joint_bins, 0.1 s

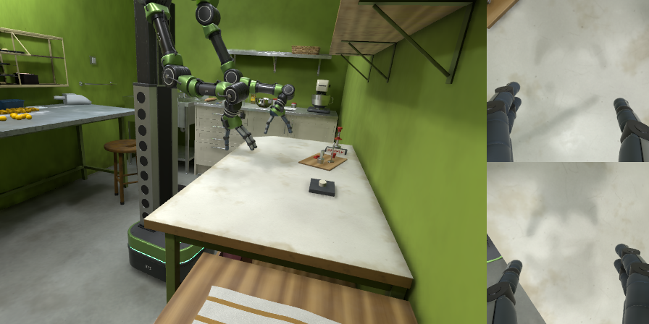R joints 10 18 72 14 -115 -1, 563 -244 946, 29 20 -94, 95 -21 25, 126, tips 0 -75 146, 12 74 147, -12 74 147. L joints 11 22 65 26 -115 21, 573 246 945, 21 -18 -96, -83 -55 -8, 126, tips 0 75 145, 12 -74 147, -12 -74 147. Torso joints 816. Base. Camera 1055 -1269 1236, -40 87 -30, 90 43 7

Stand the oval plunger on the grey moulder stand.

128 128 128 128 128 128 255 128 128 128 128 128 128 128 128 128 128 128 128 128 128 128 255 128 128 128 128 128 128 128 128 128 128 132 122 121
